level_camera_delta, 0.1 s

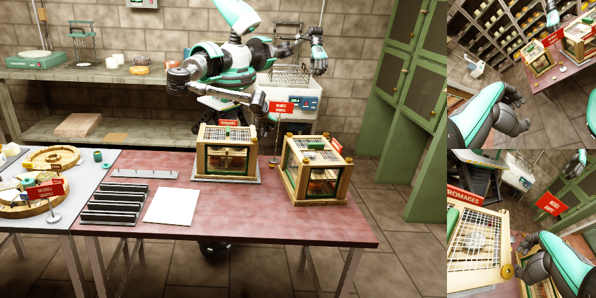R 182 558 1171, 0 100 0, 52 0 85, 27, tips 14 30 123, 24 72 126, 7 72 125, -10 40 66, -22 40 59. L 499 383 1625, 0 100 0, -12 0 99, 32, tips 15 -24 124, 21 -70 125, 4 -70 125, -13 -71 122, -28 -73 109. Base. Camera 766, 2 47 88, 100 -3 0

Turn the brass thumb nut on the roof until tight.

R483501487500500500507t499492501m500500500r500500499l500500500 L499500500t500500500i500499500m500500500r500500500l500501500 B500500500
